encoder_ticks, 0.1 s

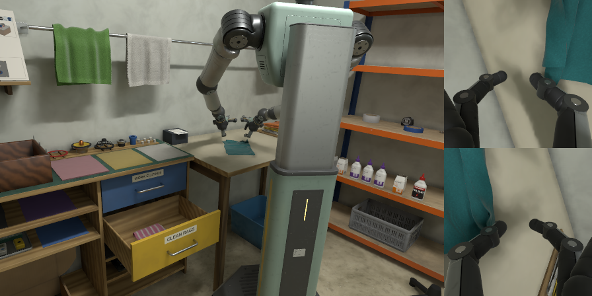R joints 36 4 -48 47 0 -25 54, 767 -25 840, 75 22 -62, 65 -12 75, 30, tips 0 -24 145, 23 103 129, 0 23 147, -23 102 129. L joints 49 16 -70 40 -14 -7 69, 790 110 838, 69 -34 -64, -65 11 -75, 30, tips 0 25 145, 23 -103 129, 0 -23 147, -23 -103 129. Torso joints 870. Base. Camera -1039 490 1286, 94 -19 -29, -18 -98 6
2457,2093,1506,2587,2045,1760,2661,30,0,-24,145,23,103,129,0,23,147,-23,102,129,2608,2225,1254,2501,1894,1972,2828,30,0,25,145,23,-103,129,0,-23,147,-23,-103,129,870,0,0,2048

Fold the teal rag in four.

2448,2109,1510,2618,2036,1740,2661,30,0,-24,145,23,103,129,0,22,147,-23,102,130,2599,2239,1259,2543,1891,1942,2836,30,0,25,145,23,-102,129,0,-23,147,-23,-103,129,870,0,0,2048
